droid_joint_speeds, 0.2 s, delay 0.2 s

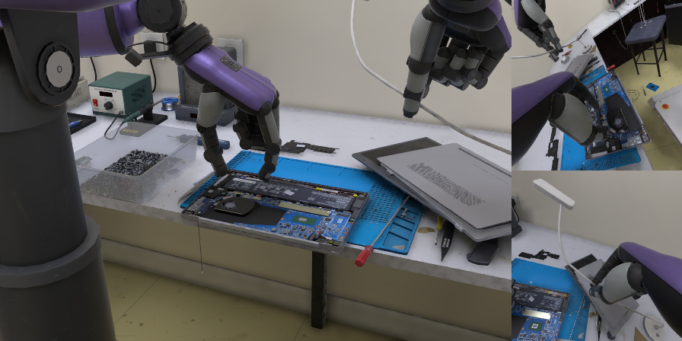R joints 38 58 -54 132 33 -75 84, 626 -286 237, 2 30 -95, 98 -21 -5, 0, tips 23 71 217, 30 92 219, 11 79 110, -18 75 98, -39 73 89. L joints 41 31 -66 108 59 -61 -18, 554 22 87, 0 0 -100, -15 99 0, 38, tips 26 -37 218, 26 -126 219, 11 -77 130, -17 -70 116, -38 -69 104. Torso joints 609. Camera -357 -435 577, 81 38 -44, 41 -91 -3

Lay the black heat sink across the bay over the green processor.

[0.00, 0.00, 0.00, 0.00, 0.00, 0.00, 0.00, 1.00, 0.000, 0.000, 0.000, 0.000, 0.000, 0.000, 0.000, 0.000, 0.000, 0.000, 0.000, 0.000, 0.000, 0.000, 0.000, -0.07, -0.10, 0.14, -0.10, -0.47, -0.03, 0.65, 0.77, 0.000, 0.000, 0.000, 0.000, 0.000, 0.000, 0.000, 0.000, 0.000, 0.000, 0.000, 0.000, 0.000, 0.000, 0.000, 0.000]
